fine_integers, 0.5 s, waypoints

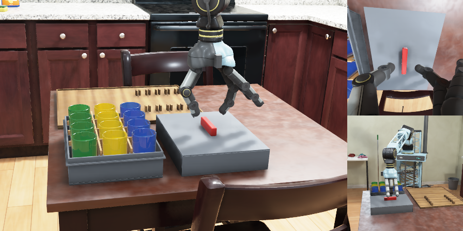R 984 40 879, 4 2 -100, 92 40 5, 52, tips 0 -39 176, 30 125 157, 0 36 178, -30 124 157. Camera 1056 -1082 1247, -14 93 -33, 99 16 3
98351,4016,87870,17133,26042,668,5170,0,-3885,17585,3034,12463,15689,0,3615,17795,-3034,12422,15720

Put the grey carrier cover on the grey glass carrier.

98279,4037,85462,17126,26036,681,3402,0,-2974,17586,3034,12467,15687,0,2663,17790,-3034,12448,15696
